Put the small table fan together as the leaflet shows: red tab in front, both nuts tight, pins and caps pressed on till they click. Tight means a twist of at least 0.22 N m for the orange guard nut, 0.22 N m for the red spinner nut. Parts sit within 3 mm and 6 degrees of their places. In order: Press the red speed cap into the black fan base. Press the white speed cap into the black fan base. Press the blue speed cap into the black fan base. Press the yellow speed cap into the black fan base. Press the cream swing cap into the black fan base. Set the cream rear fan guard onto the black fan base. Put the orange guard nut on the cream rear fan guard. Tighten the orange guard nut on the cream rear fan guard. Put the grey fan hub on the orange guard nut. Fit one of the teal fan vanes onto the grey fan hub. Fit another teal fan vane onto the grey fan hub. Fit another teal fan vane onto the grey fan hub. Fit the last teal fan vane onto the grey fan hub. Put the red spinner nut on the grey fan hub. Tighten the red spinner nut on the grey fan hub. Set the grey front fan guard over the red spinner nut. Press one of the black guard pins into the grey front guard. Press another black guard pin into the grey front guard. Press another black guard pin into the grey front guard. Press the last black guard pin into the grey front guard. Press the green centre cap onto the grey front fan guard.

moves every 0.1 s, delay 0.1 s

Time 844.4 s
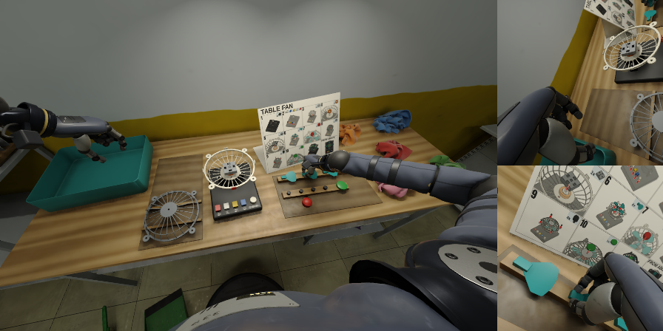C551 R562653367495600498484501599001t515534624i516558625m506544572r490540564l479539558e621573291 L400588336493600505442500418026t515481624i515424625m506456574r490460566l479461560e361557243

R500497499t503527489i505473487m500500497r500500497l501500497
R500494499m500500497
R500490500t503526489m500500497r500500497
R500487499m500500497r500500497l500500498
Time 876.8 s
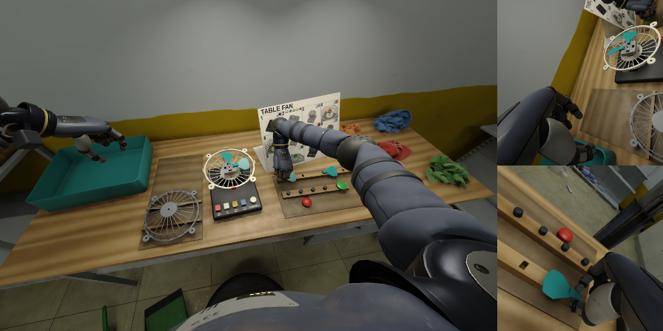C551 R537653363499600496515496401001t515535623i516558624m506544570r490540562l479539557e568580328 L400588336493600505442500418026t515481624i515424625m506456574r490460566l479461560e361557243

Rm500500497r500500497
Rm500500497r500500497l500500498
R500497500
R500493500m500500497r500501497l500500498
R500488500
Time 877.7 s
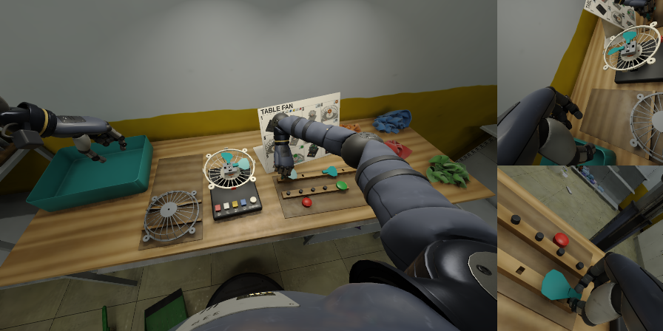C551 R537646363499600496515496401001t515535623i516558624m507545564r490541557l479541552e571577328 L400588336493600505442500418026t515481624i515424625m506456574r490460566l479461560e361557243

R500489500e503491502
R500494499t502519492i503484493r500502499l500501499e502493501
Ri502483492
Rt499496503i497505503m500499511r500498510l501497508
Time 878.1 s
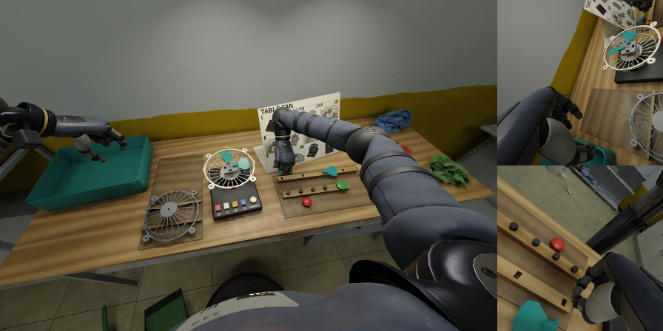C551 R537643363499600496515496401000t515542621i518551623m507545563r490543556l478542551e572574329 L400588336493600505442500418026t515481624i515424625m506456574r490460566l479461560e361557243

Rt500498501i499504501r500497510
Rt502510497i501492497m500499507r500498506l501498505
R500498500500503500500t500491501i499508501m500500503r500500502l500500502
R500494501500513500500t500487502i498512502r500500501l500500501
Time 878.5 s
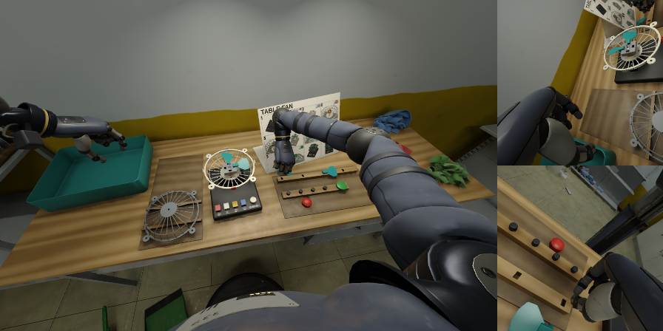C551 R537643363499600496514496401000t515542623i517553623m507544573r490540564l479539558e572574329 L400588336493600505442500418026t515481624i515424625m506456574r490460566l479461560e361557243

R500490502501524500500r500500502
R501491502501533500500t500492501
R500494502500538500500
R500496502500540500500e530500488
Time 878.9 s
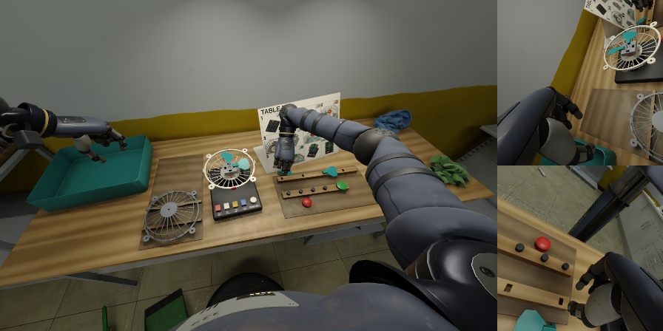C551 R537639364498600497476497403011t515529625i515565626m507544574r490540566l479539559e580575326 L400588336493600505442500418026t515481624i515424625m506456574r490460566l479461560e361557243

R500496502501540500500
R500496502501540500500
R500496502500540500500
R500497502500540500500
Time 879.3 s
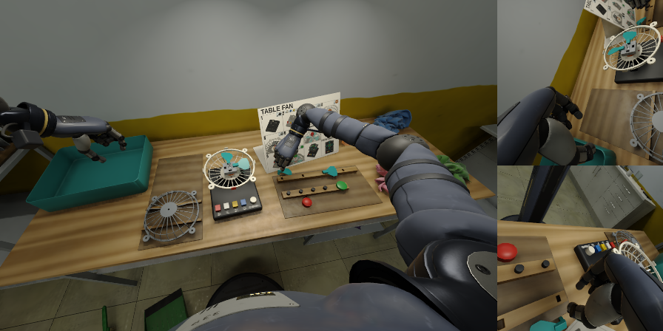C551 R537638365498600499431498428011t515528625i515565626m507544574r490540566l479539559e591575321 L400588336493600505442500418026t515481624i515424625m506456574r490460566l479461560e361557243

R499497502501540500500e533494478
R499497502501541500500
R499496502501541500500
R500497502501540500500
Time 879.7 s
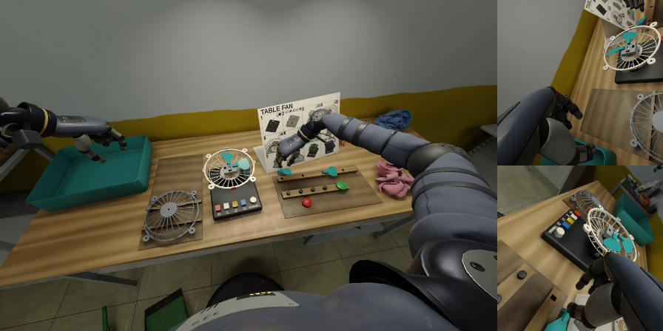C551 R536636366499600500402499479012t515528625i515565626m507544574r490540566l479539559e604573312 L400588336493600505442500418026t515481624i515424625m506456574r490460566l479461560e361557243

R500498502500539500500
R499498502500538500500e515486488
R499498502500537500500
R498498503500535500500e507496493
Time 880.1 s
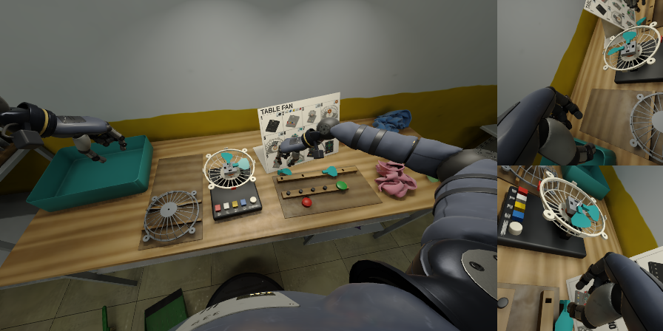C551 R536635367500600501407499536012t515528625i515565626m507544574r490540566l479539559e613569305 L400588336493600505442500418026t515481624i515424625m506456574r490460566l479461560e361557244

R498500503500534500500e502511494
R499501504500535500500
R500503506500538500500e494517501
R499507509500540500500
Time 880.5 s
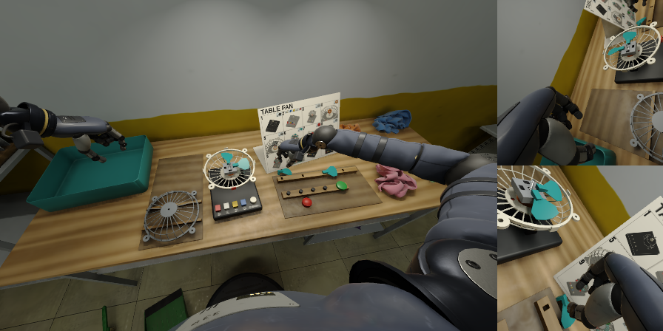C551 R536635368500600500436500577012t515528625i515565626m507544574r490540566l479539559e614571303 L400588337493600505442500418026t515481624i515424625m506456574r490460566l479461560e361557244

R497516511500541500500
R497523511500534500500
R499527507500520499500
R501523502
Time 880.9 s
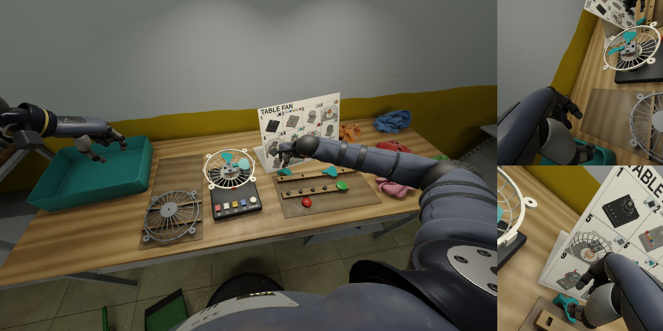C551 R535641372499600500486500599012t515528625i515565626m507544574r490540566l479539559e608580306 L400588336493600505442500418026t515481624i515424625m506456574r490460566l479461560e361557243

R501512499
R500503499500500500500
hold
hold
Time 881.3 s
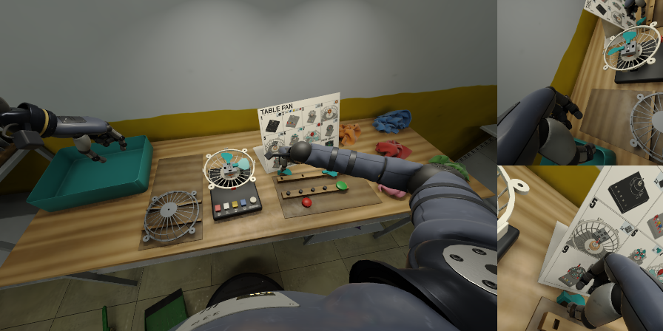C551 R535647373500600500492500600012t515528625i515565626m507544574r490540566l479539559e605583307 L400588336493600505442500418026t515481624i515424625m506456574r490460566l479461560e360557244

R499509502500499500500
R499518504500498500500
R499521503
R499519502500499500500e496504502
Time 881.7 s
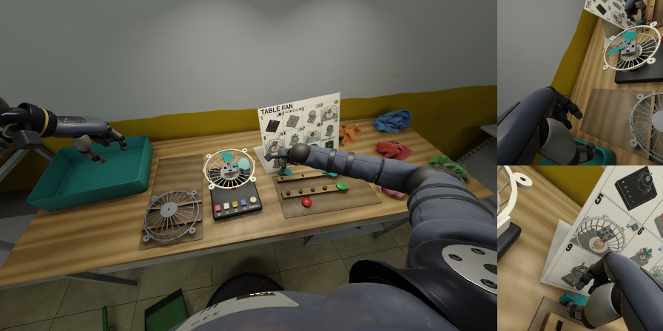C551 R535652374500600500491500600012t515528625i515565626m507544574r490540566l479539559e604586307 L400588336493600505442500418026t515481624i515424625m506456574r490460566l479461560e361557243

R499517501
R500513501
R500507500
hold
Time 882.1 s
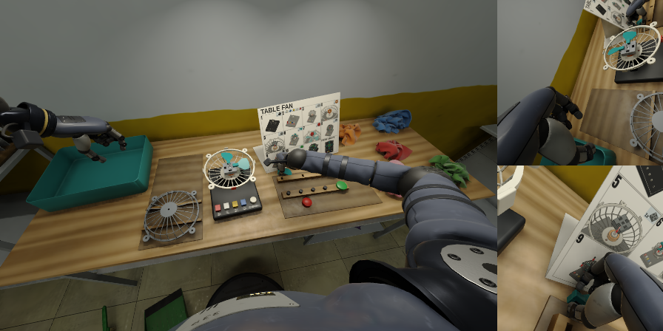C551 R534658374500600500490500599011t515528625i515564625m507544574r490540566l479539559e602587308 L400588336493600505442500418026t515481624i515424625m506456574r490460566l479461560e361557243

R500501500i500502500
hold
Rt500506500i500497500
hold
Rt500506500i500496500
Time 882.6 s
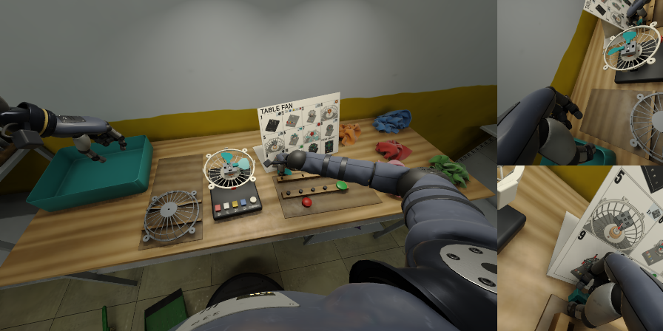C551 R534659374500600500490500600008t515530625i515563625m507544574r490540566l479539559e602587308 L400588336493600505442500418026t515481624i515424625m506456574r490460566l479461560e361557244

Rt500506500i501495500
Ri501495500
Rt500503499i500499500
Rt501510496i501493497m499500499r500500499l500501499
